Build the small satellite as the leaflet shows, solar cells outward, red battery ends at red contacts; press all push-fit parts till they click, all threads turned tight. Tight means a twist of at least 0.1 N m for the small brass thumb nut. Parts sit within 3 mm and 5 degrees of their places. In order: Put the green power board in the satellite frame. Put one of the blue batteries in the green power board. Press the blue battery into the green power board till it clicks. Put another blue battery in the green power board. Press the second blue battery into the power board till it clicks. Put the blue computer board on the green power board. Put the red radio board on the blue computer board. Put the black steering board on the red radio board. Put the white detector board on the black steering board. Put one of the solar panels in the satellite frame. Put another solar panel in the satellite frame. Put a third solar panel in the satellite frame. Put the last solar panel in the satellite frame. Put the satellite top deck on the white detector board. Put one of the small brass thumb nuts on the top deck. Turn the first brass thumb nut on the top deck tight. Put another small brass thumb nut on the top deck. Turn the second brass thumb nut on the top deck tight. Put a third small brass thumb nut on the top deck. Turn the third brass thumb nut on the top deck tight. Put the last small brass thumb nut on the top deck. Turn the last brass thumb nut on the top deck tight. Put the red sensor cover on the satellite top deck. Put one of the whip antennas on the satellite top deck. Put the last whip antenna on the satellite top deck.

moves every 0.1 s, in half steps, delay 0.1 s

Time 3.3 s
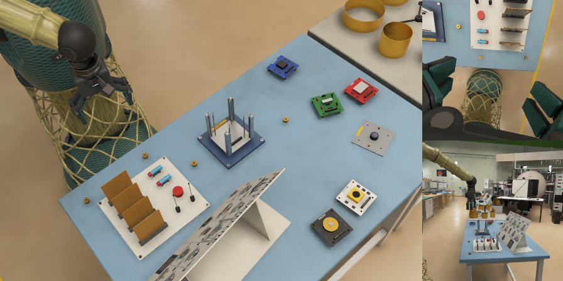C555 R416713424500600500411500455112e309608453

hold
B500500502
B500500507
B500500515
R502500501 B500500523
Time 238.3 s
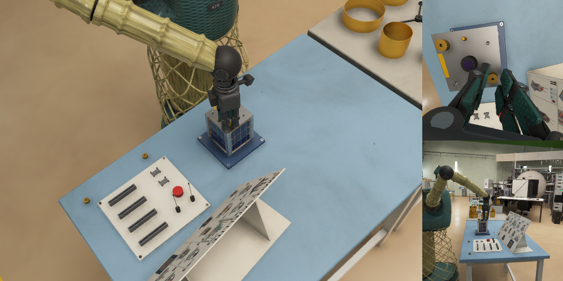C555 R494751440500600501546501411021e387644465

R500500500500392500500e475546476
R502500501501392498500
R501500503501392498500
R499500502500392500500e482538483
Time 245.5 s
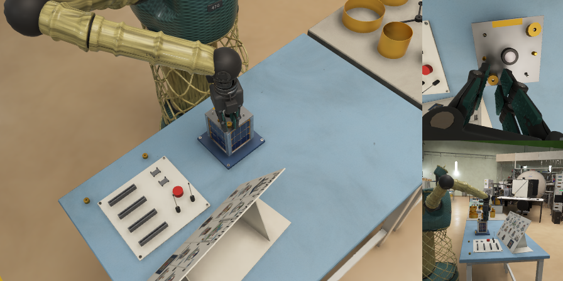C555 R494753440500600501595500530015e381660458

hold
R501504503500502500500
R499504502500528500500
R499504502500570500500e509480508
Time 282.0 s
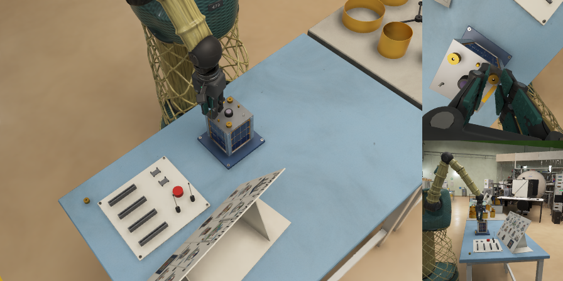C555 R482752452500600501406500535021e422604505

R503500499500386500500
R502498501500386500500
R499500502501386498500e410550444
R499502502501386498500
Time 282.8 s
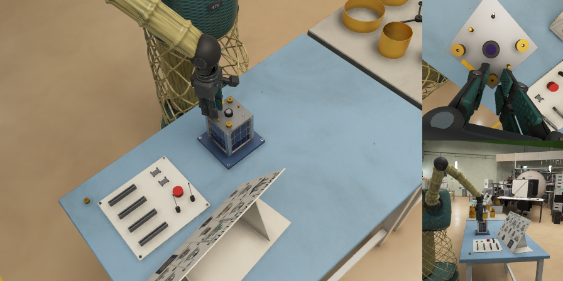C555 R481752452500600501470501405021e390623484

R502500501501386498500
R500500500501386498500
R500500500500386500500e462556467
R502500501500388500500
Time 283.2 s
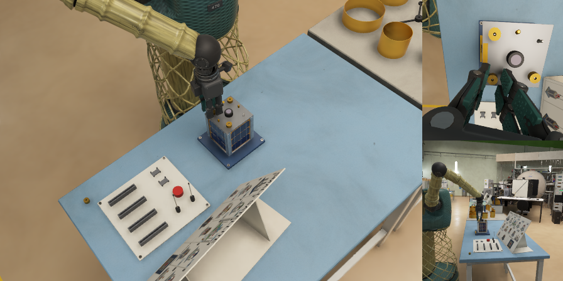C555 R481752452500600501561501421021e377639473

R502502501501390498500
R501500503499392497500e473548476
R501500503498392499500
R502500501500394500500e482542480
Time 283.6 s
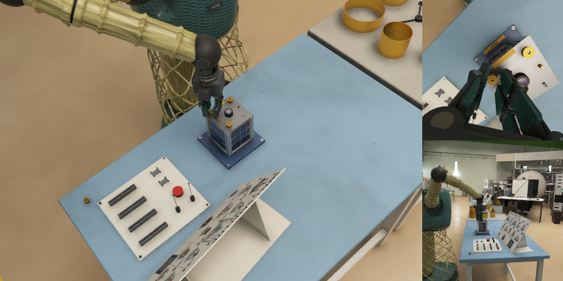C555 R482752452500600501600500492021e371649468

R502506501500422500500
R500514500500466500479
R500512500500492500500
hold
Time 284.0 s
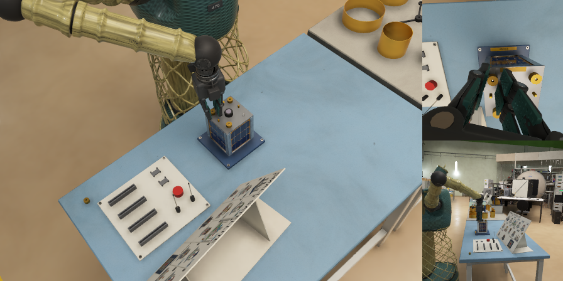C555 R482753452500600501593500536020e370653466

hold
hold
R502502501500530500500
R502502501500574500500e510476510
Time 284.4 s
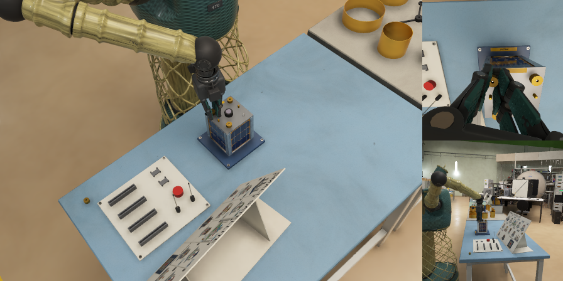C555 R482754452500600501593500537013e370653466

R502502501500600500500
R500502500500608500500
R500502500502610501500e525458520
R500502500501610503500
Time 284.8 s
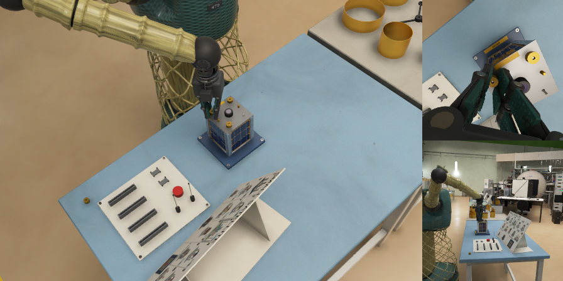C555 R482754452501600501596500473013e373646469

R502502501501610503500e532452524
R502502501501612503500
R500502500501614503500e542444531
R500502500501614503500
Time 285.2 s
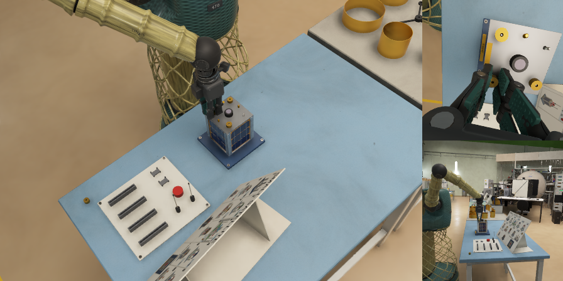C555 R482754452500600501545501411013e379636475

R500502500501614503500e556440538
R500502500501614503500
R500502500501614503500e569440545
R500502500501614503500
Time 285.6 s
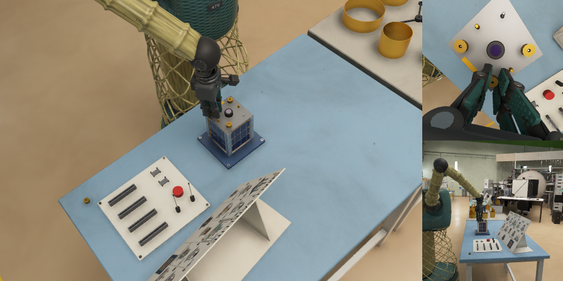C555 R481754452501600501452502412013e394621485

R500502500501614503500e583442552
R500502500501614503500
R500502500499614504500e594452554
R500502500499614504500
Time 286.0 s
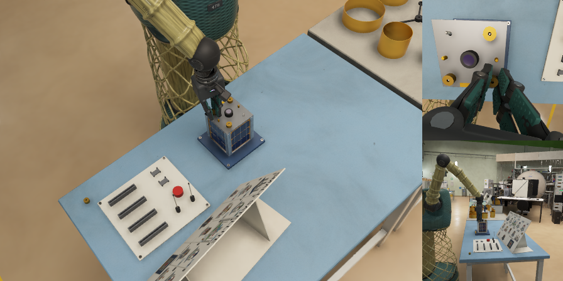C555 R481754452501600502402502479013e411609497

R500502500501614503500
R500502500501614503500e598470555
R500502500499612504500
R500502500499612504500e600482552
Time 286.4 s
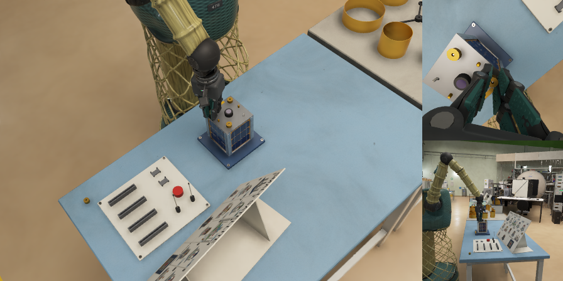C555 R481754452501600501414500551013e425604505

R500502500501602503500
R500502500501574503500
R500502500501546503500
R500502500499528502500
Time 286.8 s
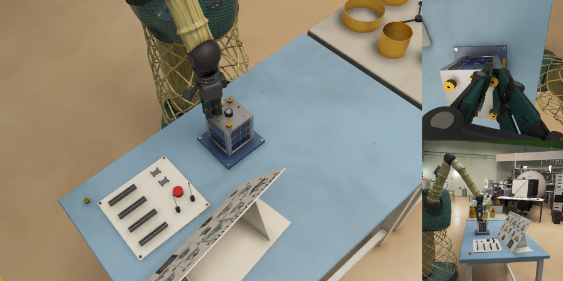C555 R481754452501600501468499595013e442601514

R500502500500518500500
R500502500500510500500
hold
hold
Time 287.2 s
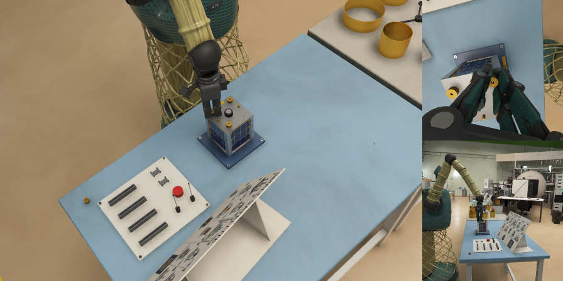C555 R481754452500600501483499598013e446601516

hold
hold
hold
hold
R500502500500534500500
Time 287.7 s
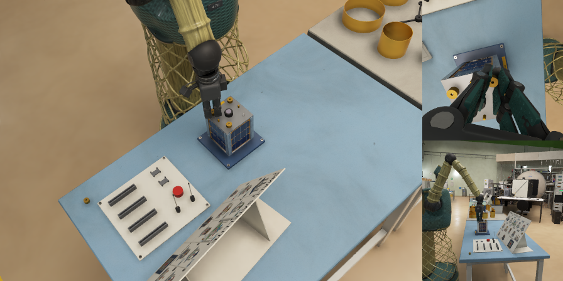C555 R481754452500600501484499599013e446601517

R500502500500566500500e551504525
R500502500501564503500
R500502500501546503500
R500502500499526502500
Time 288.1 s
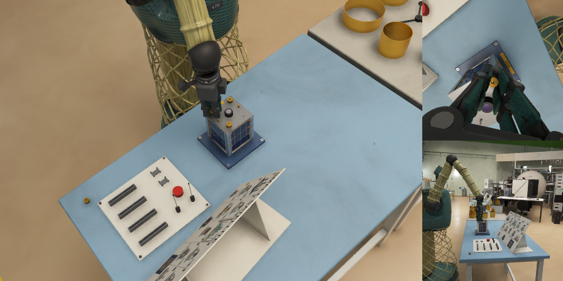C555 R481754452500600501524499597013e456602522

R500502500500514500500
R500502500500510500500
R500502500500510500500
R500502500500508500500
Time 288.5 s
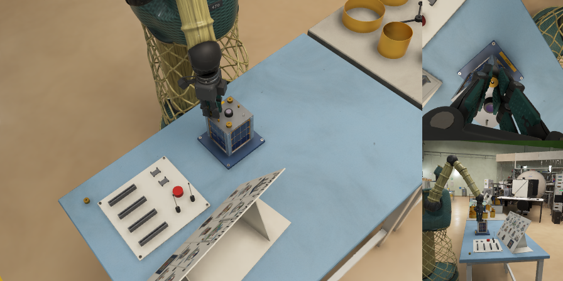C555 R481754452500600501531499595013e457602523

R500502500500508500500
hold
hold
hold
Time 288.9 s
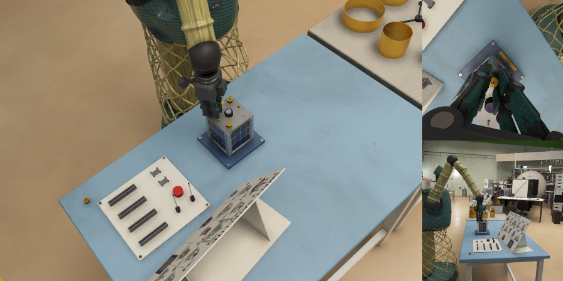C555 R481754452500600501534499594013e458602523

hold
hold
hold
hold
R500500500500500500500
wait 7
R500500500500500500510
R500500500500500500507
hold
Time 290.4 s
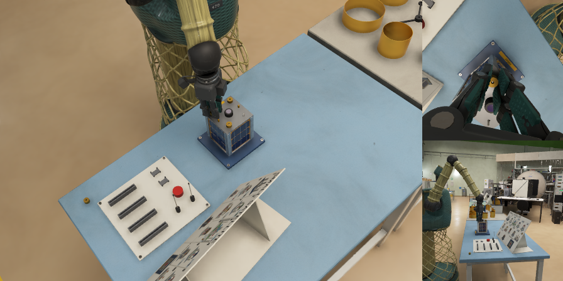C555 R481754452500600501533499594018e458602523

hold
hold
hold
R500478500
R497458498499498502514
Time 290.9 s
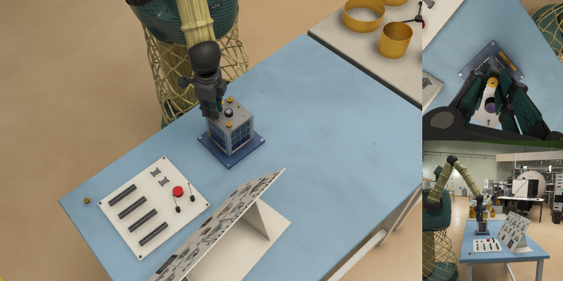C555 R481754452501600501534499594019e458602523

R478454490499484502500
R454466478500466500500
R428492460501446498500
R408512450501430498500e382504432
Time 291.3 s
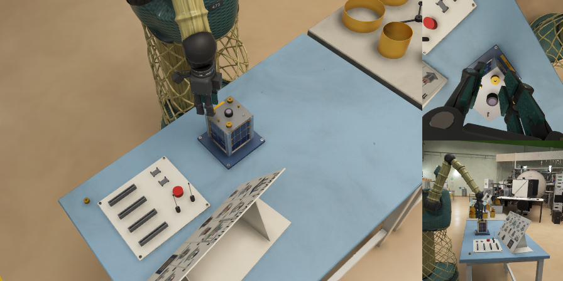C555 R475745449500600501517499599034e445598523

R399522446500422500500e371512426
R396522446499420502500e370520431
R397522449499418502500e368528439
R396524446500418500500
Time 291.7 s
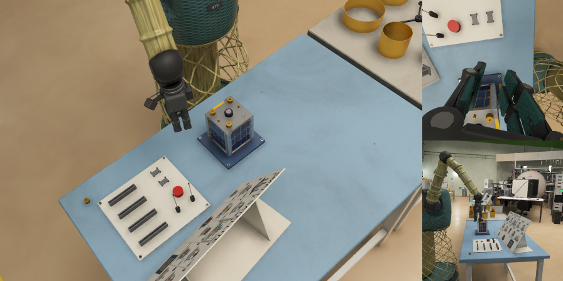C555 R456749438500600501467499594034e424601511

R395524445498418499500
R395522445497418501500
R396520446499418502500e367554468
R396522446499418502500e364564472
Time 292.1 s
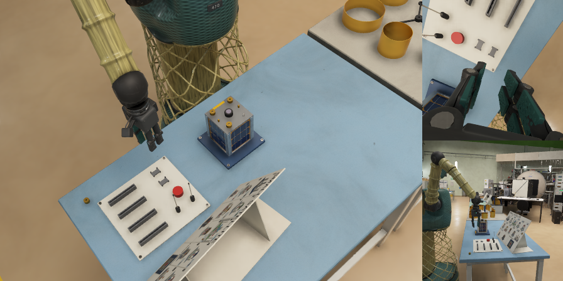C555 R433754427501600501418500557034e394610500

R395524445499418502500e369570479
R395524445499418502500e376574486
R396522446499418502500e383578490
R396520446499418502500e391582496
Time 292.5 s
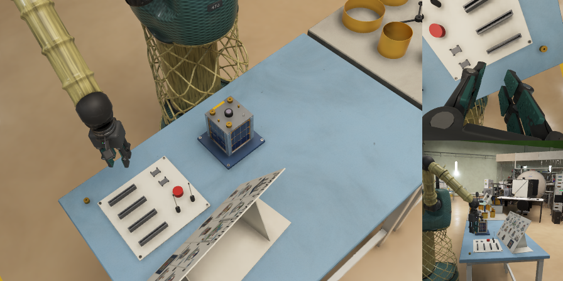C555 R411759415500600502400500500034e364625495

R396520446499420502500e402584498
R401528450499424502500e420578496
R422548459499438502500e471546482
R445566470499456502500e518514466
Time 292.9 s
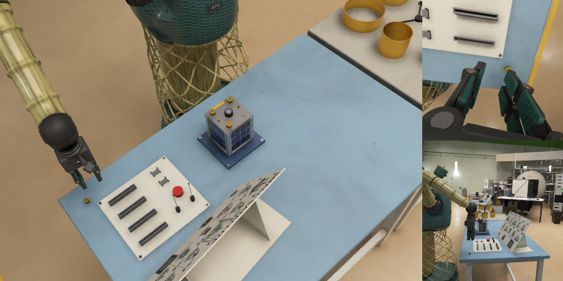C555 R388765403500600502418501443034e342644494

R474560485499476502500e542494463
R495542497499490502500e542488470
R505518503e527492482
hold
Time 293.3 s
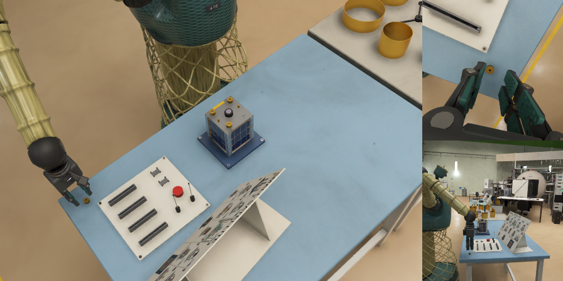C555 R380778399500600502432502427034e348645488

hold
hold
hold
hold
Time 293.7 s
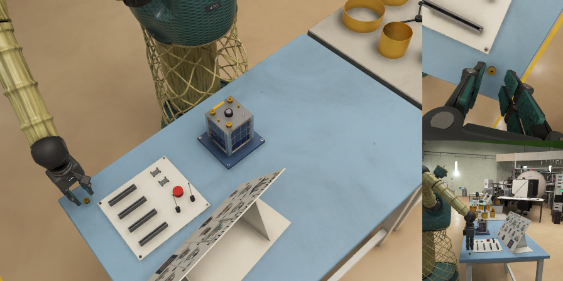C555 R381778399499600501432500427034e350643487

R494506498
R489510495
hold
hold
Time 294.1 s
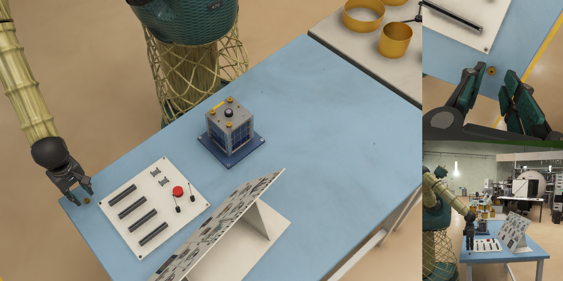C555 R380779399500600501432501427034e349645486

hold
hold
R513516509
R517536511
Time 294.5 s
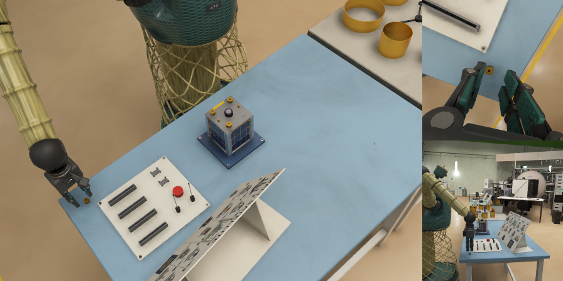C555 R380779399500600501432501427034e350644487

R512546508
R502542501
R496528499498500499500
hold
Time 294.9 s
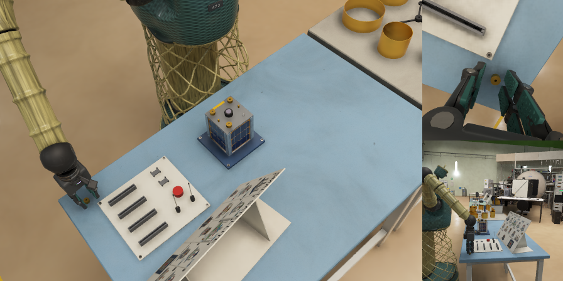C555 R382788400499600501432501427034e351648482

hold
R505494503500500500466
hold
hold
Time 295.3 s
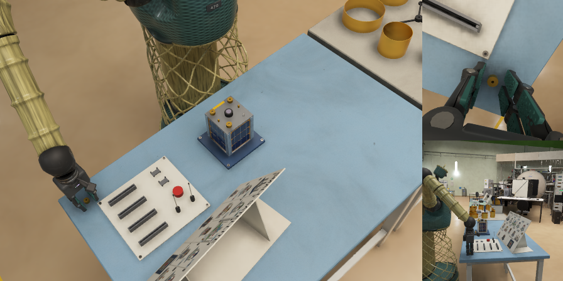C555 R381789400500600501432501427024e351648482

hold
hold
hold
hold
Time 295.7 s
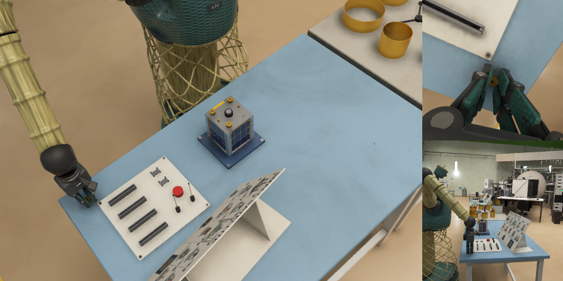C555 R382788400500600501432501427013e351648482

hold
hold
hold
hold
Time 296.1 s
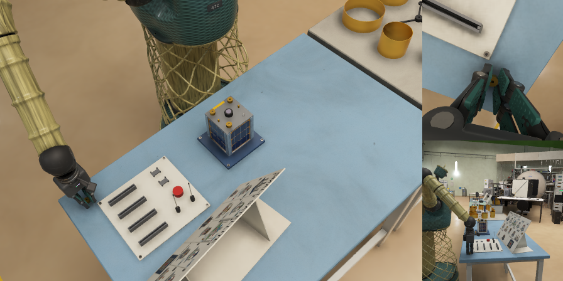C555 R382789400500600501432501427013e351648482

R503496502
R505494503e496500502
R505494503e498500503
Re499500502
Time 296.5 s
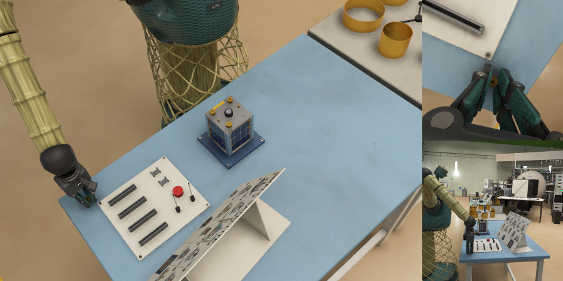C555 R382788400500600501432501427013e351648482

hold
hold
hold
R501478503
